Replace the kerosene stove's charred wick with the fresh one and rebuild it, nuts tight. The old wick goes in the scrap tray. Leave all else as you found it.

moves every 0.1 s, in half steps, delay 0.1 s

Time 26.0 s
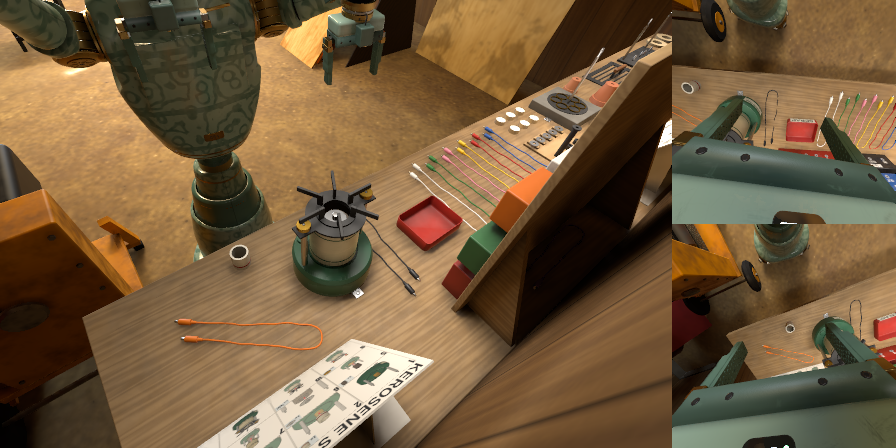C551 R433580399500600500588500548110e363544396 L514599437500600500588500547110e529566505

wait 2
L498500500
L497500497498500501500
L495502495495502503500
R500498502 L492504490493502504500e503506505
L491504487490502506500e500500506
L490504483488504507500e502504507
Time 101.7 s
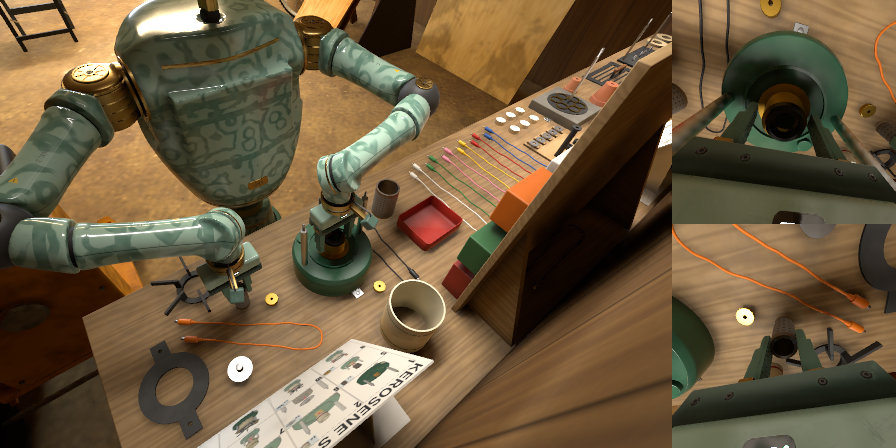C551 R457671336500600500420500440032e388601319 L508664367500600500420500440070e553602424

R498500501500500500518 L500498500500500500476
hold
hold
R500500500
R500494500 L498496501
R500470500 L498480501
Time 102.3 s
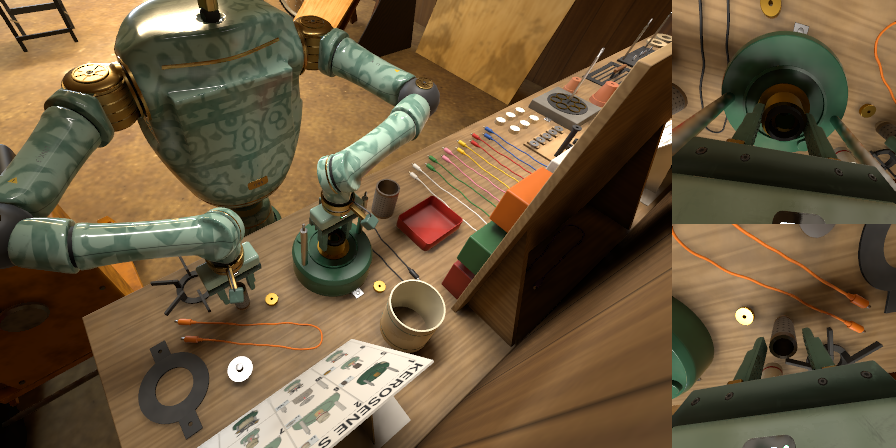C551 R457671336500600500420500440050e388601319 L508664367500600500420500440054e553602424

R499444504 L500458500
R498424516501500502500 L500438502
R494424532503500503512 L500422502
R487470561509500506500 L501406502
R481526584512500509500 L504394507500502500500
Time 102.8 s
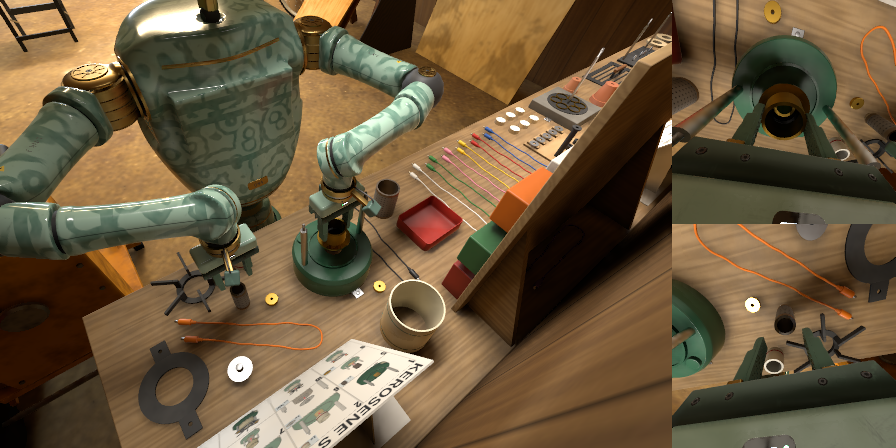C551 R457659338499600501420500440050e387594319 L508654367500600500420500440054e553594424

R477556597514500512500 L509390515500506500500
R478558594512500509500 L518396525502510500500
R482548580511500507500 L532408543502518500500
R485534558509500506500 L546430561500528500500
R492518531 L559460575500534500500
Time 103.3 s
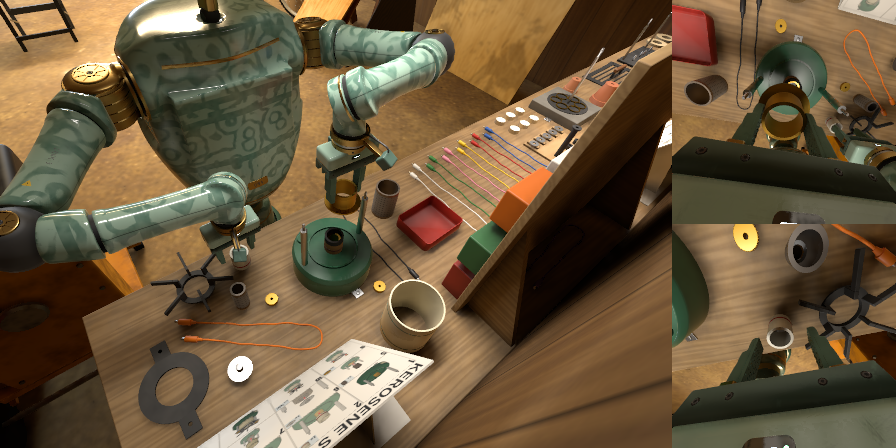C551 R451668361491599511420500440062e394603319 L512625373500600500416500446054e555577431

R499506512 L567488585502538499500
L571508588502540499500
L571522588502538499500
L566538583502536500500
L562550580502536500500
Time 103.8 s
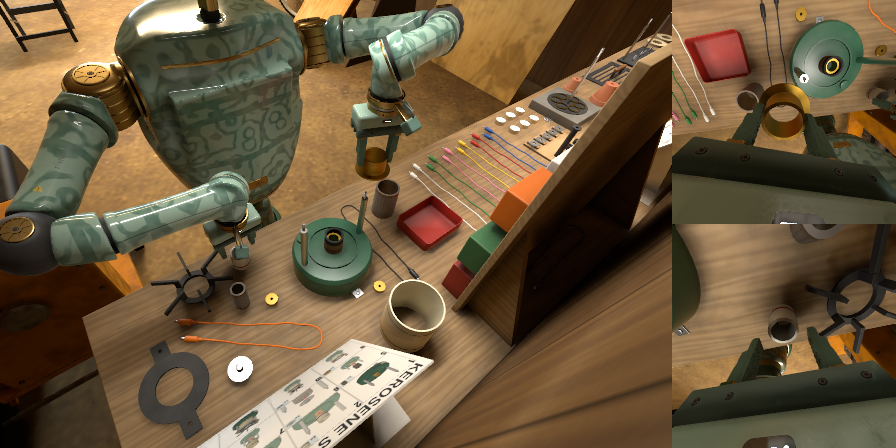C551 R451670365490599513420500440062e395605319 L529622394500600500403500477054e564575457

L561558577500536498500
L561560577500534498500
L559558575500532500500
L558558572500532500500
L556562572500532498500
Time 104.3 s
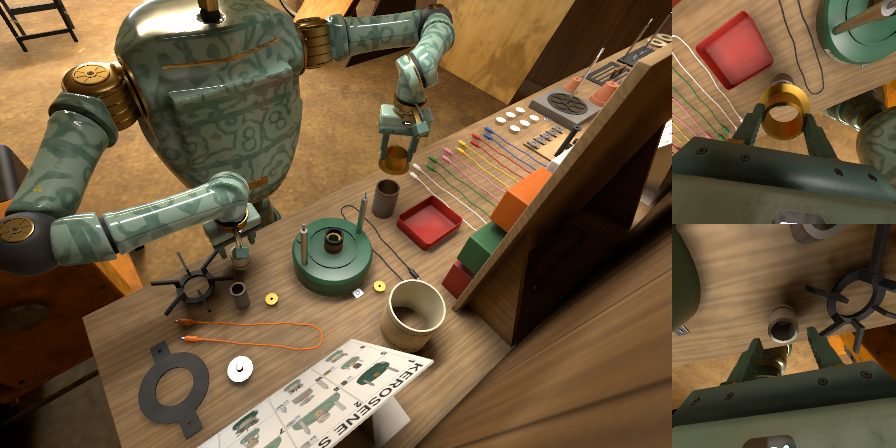C551 R451670365490599513420500440062e395605319 L546637414500600499400500509054e566585484

L555566569500532498500
L545578557502526499500
L534592544502520499500
L524600529500512500500
L514600518498508500500
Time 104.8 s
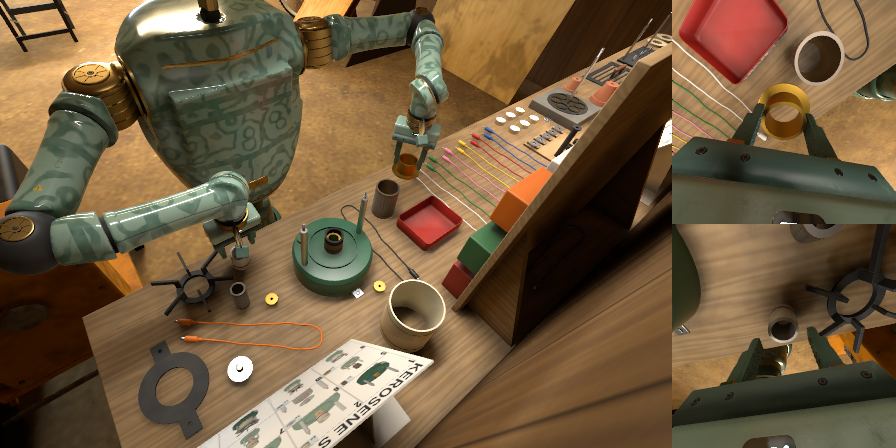C551 R451670365490599513420500440062e395605319 L559657430500600501406500534054e561593502

L509586513498506500500
L504566507
L503534503
L500510500500500498500
hold
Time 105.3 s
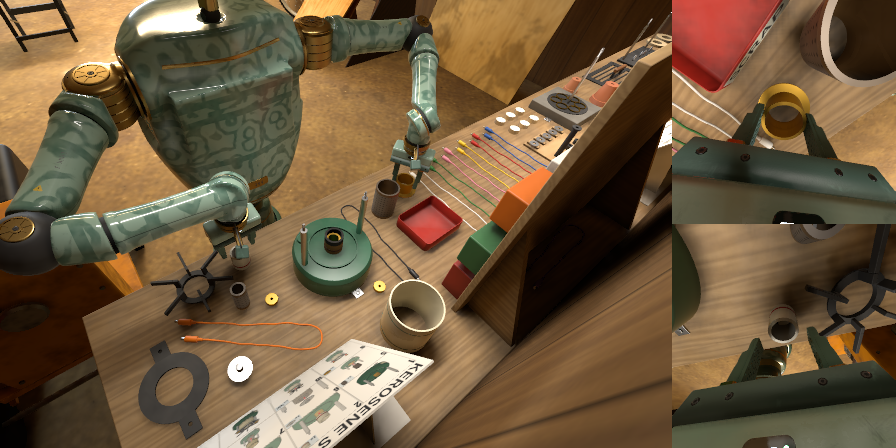C551 R451670365490599513420500440062e395605319 L562677433500600500408500539054e561597502

hold
hold
hold
R498500500
hold
hold
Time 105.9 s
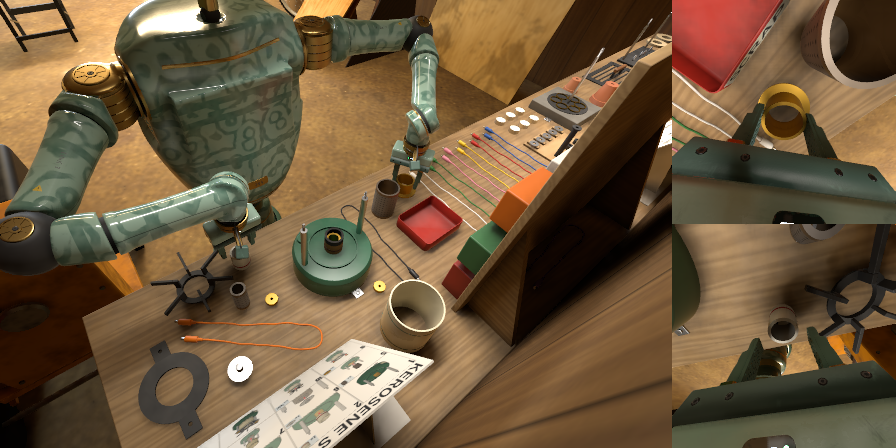C551 R450671365490599513420500440062e395605319 L562677433500600500408500539054e561597502

hold
L500508500
L500518500
L500522500
L498518500
L498510500
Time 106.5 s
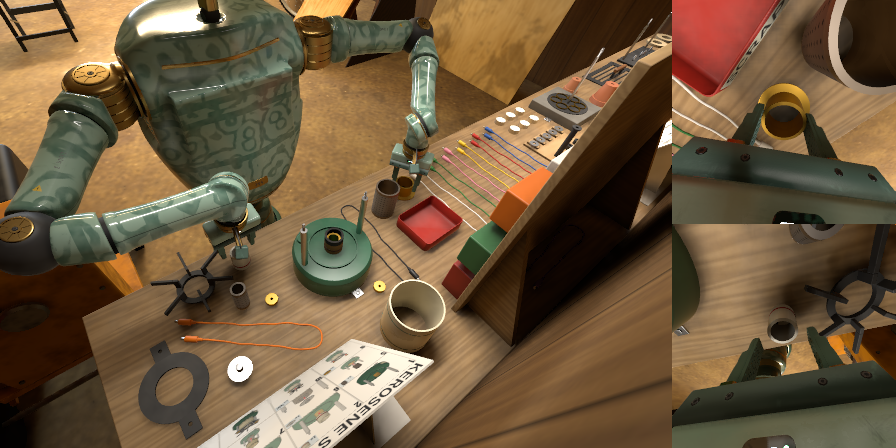C551 R450671365490599513420500440062e395605319 L562680433500600500408500539054e562598500

L500502500500500500516
hold
R500500500
hold
L498496501
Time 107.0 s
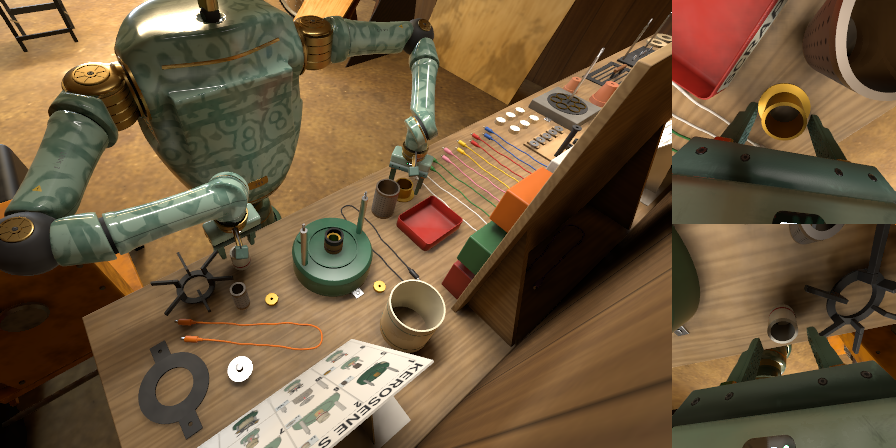C551 R450671365490599513420500440062e395605319 L562682433500600500408500539070e562598500

L498474501
L498448500
L495422495500498500500
L487408486500494500500
L473412468500484500500e509478480
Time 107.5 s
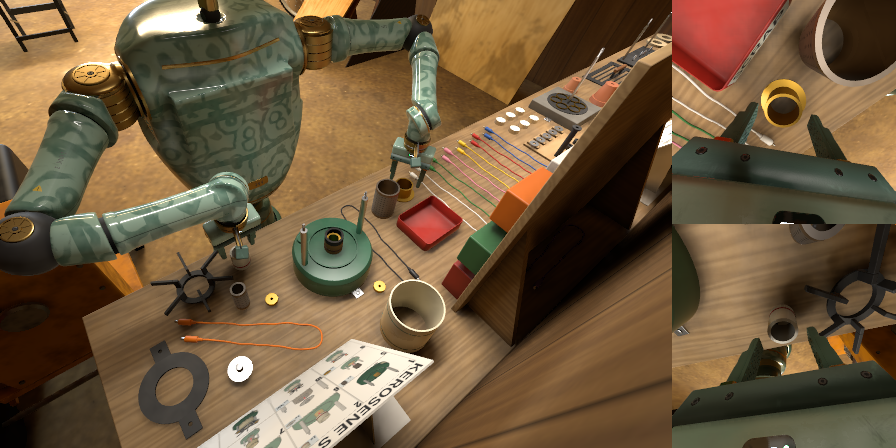C551 R450671365490599513420500440062e395605319 L561672433500600500408500538070e561596502

L459424450500476500492e519474451
L450436438501472502500
L445444431500470502500
L442448428500468500500
L441450430500468500500
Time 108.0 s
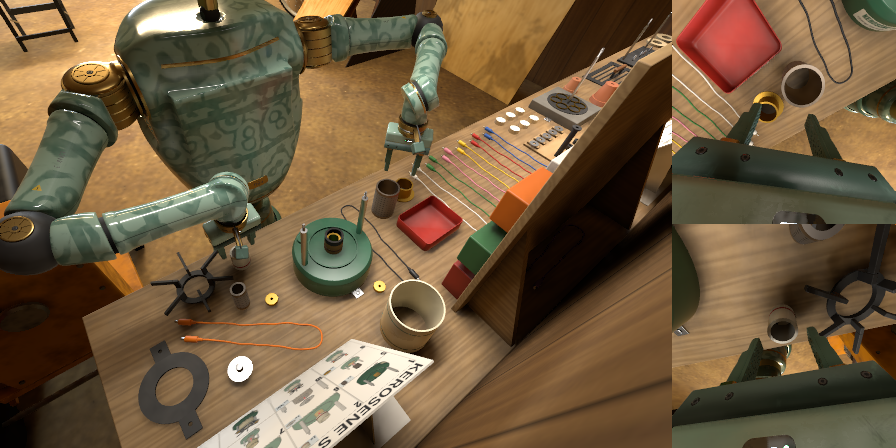C551 R450671365489599513420500440062e395605319 L551652419500600500402500518062e565591490

L440450427500468502500
L441452430500468502500
L441452430500468500500
L441452430498468500500
L440450427498466500500e484468407
